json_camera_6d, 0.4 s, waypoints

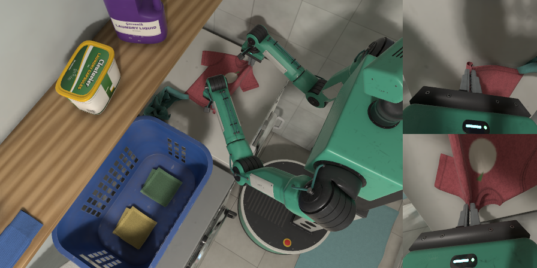R 246 -351 1572, 3 36 93, -80 -55 24, 4. L 65 -127 1488, 1 36 93, -81 -55 22, 3. Base. Camera 1403, -2 -36 -93
{"right": {"position": [0.246, -0.351, 1.572], "rotation": [-0.603, 0.750, -0.273, -0.797, -0.554, 0.238], "gripper": 0.004}, "left": {"position": [0.065, -0.127, 1.488], "rotation": [-0.591, 0.757, -0.278, -0.806, -0.549, 0.221], "gripper": 0.003}, "base": [0.000, 0.000, 0.000]}

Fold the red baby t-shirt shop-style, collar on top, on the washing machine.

{"right": {"position": [0.246, -0.364, 1.537], "rotation": [-0.603, 0.750, -0.273, -0.798, -0.553, 0.240], "gripper": 0.006}, "left": {"position": [0.065, -0.141, 1.452], "rotation": [-0.591, 0.757, -0.279, -0.806, -0.548, 0.223], "gripper": 0.002}, "base": [0.000, 0.000, 0.000]}
